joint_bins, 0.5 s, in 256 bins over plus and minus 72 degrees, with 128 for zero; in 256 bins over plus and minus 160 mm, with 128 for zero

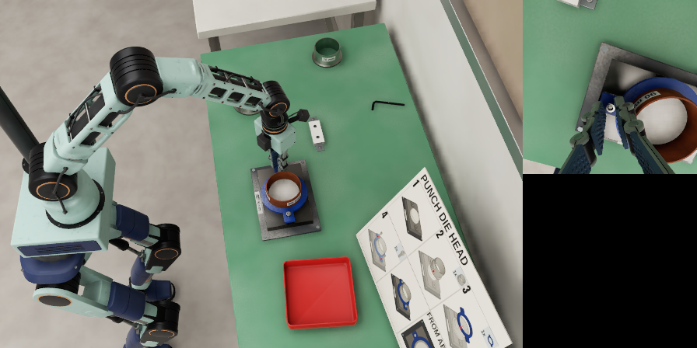R joints -7 40 10 94 -8 46 161, 547 126 68, 0 0 -100, 63 -78 0, 16. Torso joints 340. Base. Camera 561 -768 1446, -4 53 -85, 100 -5 -8

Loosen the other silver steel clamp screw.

136 129 140 128 117 129 80 12 128 128 128 128
